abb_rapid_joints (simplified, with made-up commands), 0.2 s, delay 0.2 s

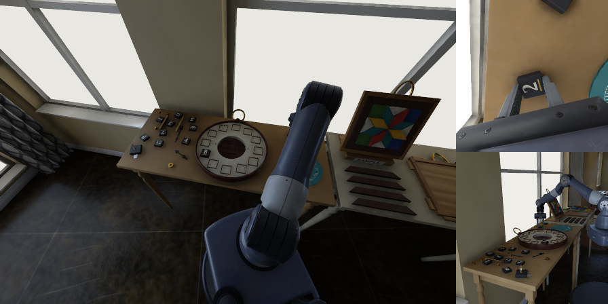R joints 43 68 52 1 59 -136, 503 -410 17, 1 1 -100, -100 -4 -1, 39. Torso joints 516. Base. Camera 10 130 734, 56 -18 -81, -30 -95 0
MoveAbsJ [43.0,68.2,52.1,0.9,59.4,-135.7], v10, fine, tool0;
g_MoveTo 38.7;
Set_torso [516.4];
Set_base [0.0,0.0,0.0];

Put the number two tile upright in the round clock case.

MoveAbsJ [38.8,60.8,61.7,0.8,57.0,-123.8], v300, fine, tool0;
g_MoveTo 0.0;
